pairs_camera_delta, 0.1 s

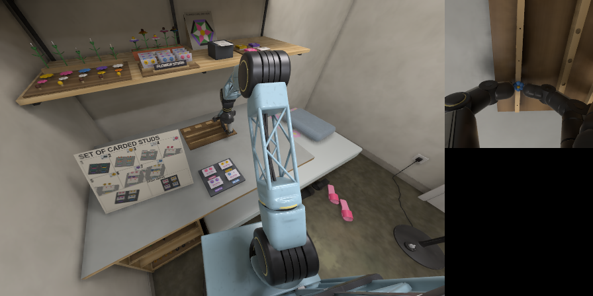R 24 -125 1067, -3 65 76, -45 -69 57, 12, tips 0 -19 158, 30 124 157, 0 16 161, -30 125 157. Base. Camera 1496, 0 -69 -72

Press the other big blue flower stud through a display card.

position x=+0 y=+1 z=+1 grip=-2 thumb thumb_x=+0 thumb_y=+0 thumb_z=-1 index index_x=+0 index_y=-5 index_z=+5 middle middle_x=+0 middle_y=-2 middle_z=-2 ring ring_x=+0 ring_y=-6 ring_z=+5 | base forward=+0 left=+0 turn_left=+0.0
